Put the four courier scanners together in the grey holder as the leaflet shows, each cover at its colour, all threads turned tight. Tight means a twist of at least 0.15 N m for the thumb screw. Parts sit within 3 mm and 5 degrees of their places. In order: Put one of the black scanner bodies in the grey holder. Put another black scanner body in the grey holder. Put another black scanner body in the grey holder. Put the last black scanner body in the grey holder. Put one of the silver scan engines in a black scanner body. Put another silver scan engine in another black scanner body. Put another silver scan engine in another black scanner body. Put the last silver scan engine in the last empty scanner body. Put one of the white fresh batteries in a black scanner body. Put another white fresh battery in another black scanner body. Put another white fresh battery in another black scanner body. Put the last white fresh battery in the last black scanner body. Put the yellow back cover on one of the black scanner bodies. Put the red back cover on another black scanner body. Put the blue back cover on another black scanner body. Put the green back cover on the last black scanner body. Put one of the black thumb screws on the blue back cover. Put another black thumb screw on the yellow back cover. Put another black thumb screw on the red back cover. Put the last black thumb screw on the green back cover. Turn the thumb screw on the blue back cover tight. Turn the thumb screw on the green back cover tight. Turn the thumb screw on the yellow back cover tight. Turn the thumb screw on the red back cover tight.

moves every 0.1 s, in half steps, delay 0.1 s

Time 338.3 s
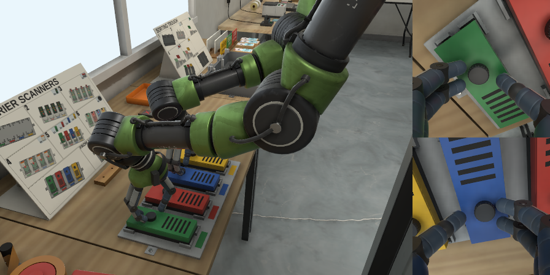C531 R482641447500600496468497405033t500474645i512525647m488524646e554552448 L467642401498600497578503562033t500525645i512475647m488475646e529556363

R496498500501366503500 L498498504502366501500
R496500500500364504500 L496498503501366503500
R496500500500366504500 L495498502501366503500
R496500498498372504500 L496500500500372504500
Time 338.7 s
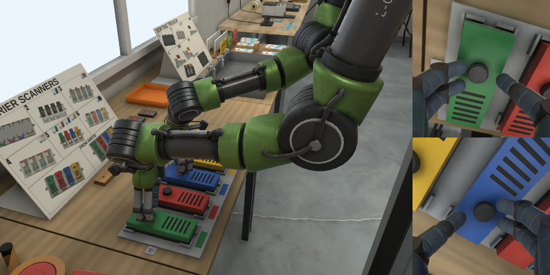C531 R481641447503600498558496419033t500474645i512525647m488524646e570558450 L467641402502600496495504600033t500525645i512475647m488475646e544560356

R497500496498384504500 L498502499500384504500
R500504496500414504500 L499506497500416504500
R502508496500448504500 L500508496500448504500
R504508497498476504500 L502506496501474503500
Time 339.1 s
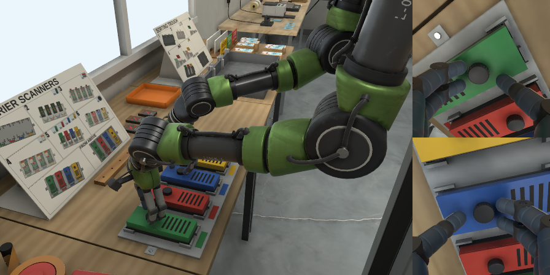C531 R481642447504600500592496462033t500474645i512525647m488524646e576559452 L466642402503600497443504582033t500525645i512475647m488475646e550561355

R503504499
hold
hold
R503498499500500500500t500504500i500495500m500496500 Lt500497500i500505499m500504500
Rm500495500 Lt500496500m500505500
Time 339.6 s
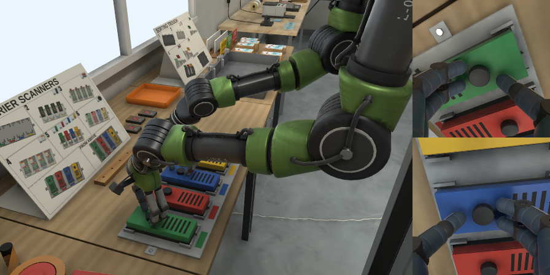C531 R481643447503600499595497468033t500474645i512525647m488524646e578560453 L466643401502600498437503578033t500525645i512475647m488475646e551561354

Rt500504500i500495500 Lt500496500i500505500
R500498500t500504500i500495500m500495500 Lt500496500i500504500m500505500
Rt500504500i500495500m500495500 Lt500496500i500504500m500505500
Rt500504500i500495500m500495500 Lt500496500i500505500m500505500
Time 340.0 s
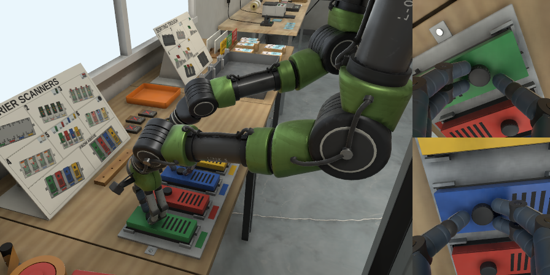C531 R481643447503600499595497468022t500480645i512518647m488518646e578560453 L466643401502600498437503578022t500520645i512481646m488481646e551561354

Rt500504500i500495500m500499500 Lt500496500m500505500
Rt500499500i500494500m500501500 Lt500496500i500499500m500501500
Rt500503499i500497499m500496499 Lt500498499i500502499m500502499
Rt500507497i500495497m500493497 Lt500494498i500506498m500505498
Rt500506498i500497498m500495499 Lt500492496i500508497m500508497
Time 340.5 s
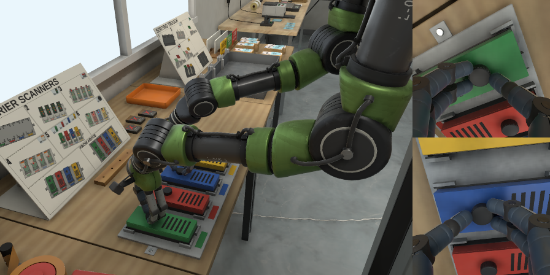C531 R481643447503600499595497468017t500482645i512515647m488516647e578560453 L466643401502600498437503578017t500517645i512483647m488484647e551561354

Rt500506498i500496498m500495499 Lt500494498i500506498m500506498
R502498501500506500500t500506498i500495498 L502498501500508500500t500494498i500507498m500506498
R501496503500540500500t500507498m500494498 L500498504500540500500
R497496505500578500500i500494498 L501496507500580500500
R500496504500612500500 L502496505500610500500t500493498m500506498
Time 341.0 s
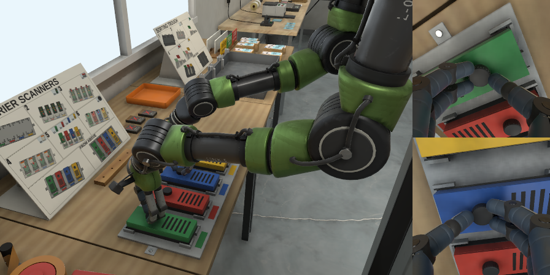C531 R481643447503600498589496455015t500483645i512514646m488516647e575559452 L466643401502600497449504586015t500516645i512484646m488485646e549560355

R503496504502628501500t500508497i500493498m500493497 L505496503500628500500t500492497i500508497m500507497
R505496503503634499500t500508497i500492497m500491497 L506498501503634499500t500491497i500509497m500508497
R505496503503636499500t500509497 L509496500503636499500
R507496503503636499500 L507496499501636498500
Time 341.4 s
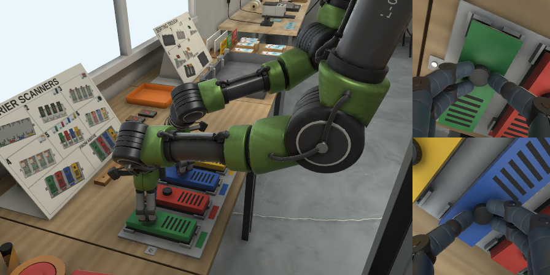C531 R481643447501600496541496409015t500484645i512514646m488516647e568557450 L467643402499600496514504599014t500516645i512484646m488485646e541559357

R508496502503636499500 L507498499499636497500
R508496502501636498500 L507498499499636497500
R506498501499636497500 L505498498499636497500
R507498499499636497500 L505498498499636497500
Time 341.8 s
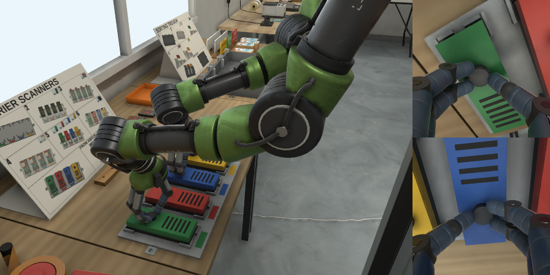C531 R482643447497600498449497414014t500484645i512514646m488516647e551550448 L467643401497600499589504545014t500516645i512484646m488485646e527555364

R507498499499636497500 L504498497499636497500
R507498499499636497500 L504498497498636499500
R506498496499636497500 L504498497498636499500
R506498496499636497500 L502498496497636501500
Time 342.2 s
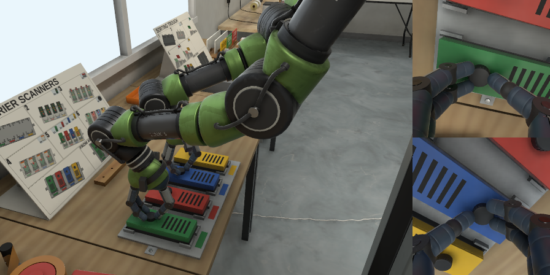C531 R482643446496600500402497482014t500484645i512514646m488516647e543546451 L467643400497600502593503462014t500516645i512484646m488485646e523552370

R506498496496636498500 L502498496497636501500
R506498496497636501500 L502498496497636501500
R504498495497636501500 L502498496497636501500
R504498497497636501500 L501498498497636501500
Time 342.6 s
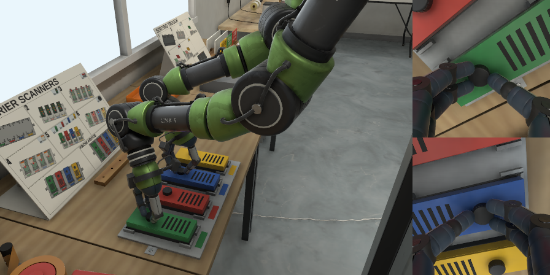C531 R482643446498600503422496562014t500484645i512514646m488516647e549550455 L467643400500600504533504406014t500516645i512484646m488485646e529554370

R502498496497636501500 L498498499499638502500
R502498496497638501500 L498498499498638504500
R499498497497638501500 L498498499500638504500
R499498497497636501500 L497498501500636504500
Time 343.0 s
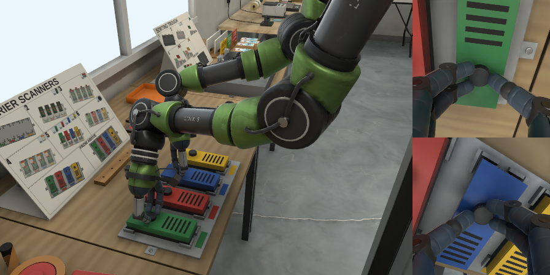C531 R481643446500600504484496599014t500484645i512514646m488516647e559554457 L466643400503600503460504408014t500516645i512484646m488485646e537557366

R496500498499634502500 L496498503501634503500
R500502500500626504500 L499500502501626503500
R502502501500612504500 L503502504501612503500
R504500502498574504500 L504500502502574505500
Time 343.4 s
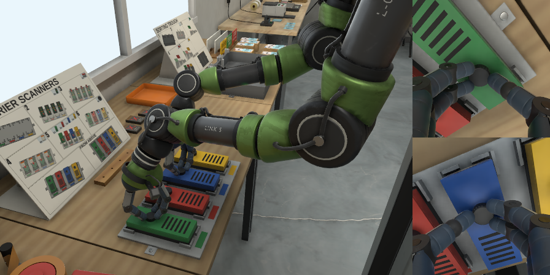C531 R481643446504600502570496572014t500484645i512514646m488516647e574559455 L466643401505600500403505477014t500516645i512484646m488485646e549560357

R502500501498536504500
L502500501501510503500
hold
hold
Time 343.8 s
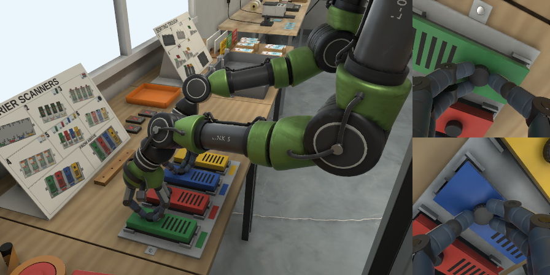C531 R481643446503600501585497553014t500484645i512514646m488516647e577559455 L466643401503600499400503501014t500516645i512484646m488485646e551561356

Rt500506497i500495498m500493497 Lt500494498i500507498m500505499
R503502499t500502499i500498499m500498499 L503500499t500498499i500502499m500502499
Rt500499500i500501500m500501500 Lt500501500i500499500m500499500
R503500499t500498500i500502500m500502500 Lt500502500i500498500m500498500
R503498499t500497500i500503500m500503500 L502498501t500503500i500497500m500496500
R503496499500496500500t500496500i500505500m500504500 L502496501500496500500t500504500i500495500m500495500
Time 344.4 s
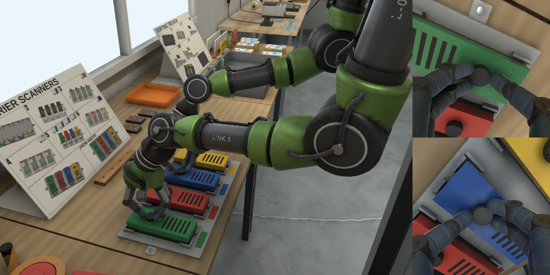C531 R481643446502600501585498553018t500482645i512515646m488517646e577559455 L466643401503600500400503501018t500518645i512483646m488484646e551561356

R499492497500468500500t500492500i500510500m500507500 L498492499500468500500t500507500i500493500m500493500
R498488495500434500500t500495500i500508500 L497490496500434500500
R500490496500400500500i500504500 L498492495500400500500i500497500
R505496498500380500500 L502496496500380500500
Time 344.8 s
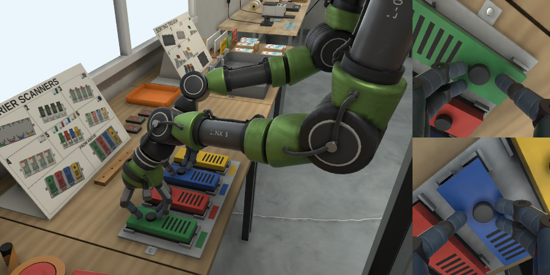C531 R481642446502600502568497573032t500475645i512524646m488524646e575559455 L466642400503600501403503475031t500525645i512476646m488477646e549560357

R505498498500370500500 L504496497500370500500
R507498499498366499500 L505498498498366499500
R507496499498366499500 L506498496498366499500
R508496502499366497500 L506498496498366499500
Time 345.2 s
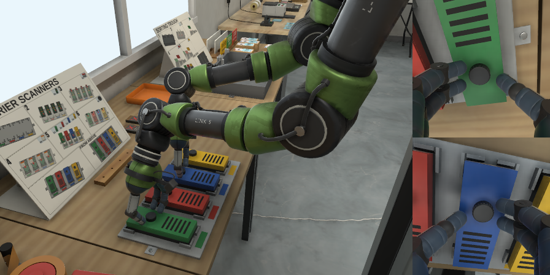C531 R482642445499600503494497600033t500475645i512524646m488525646e564556457 L466642400501600503452504412032t500526645i512476646m488476646e541559363

R506498501499366497500 L508496497498366499500
R506498501501366498500 L507496499499366497500
R505498503501366498500 L506498501499366497500
R505498504501366498500 L505498503499366497500
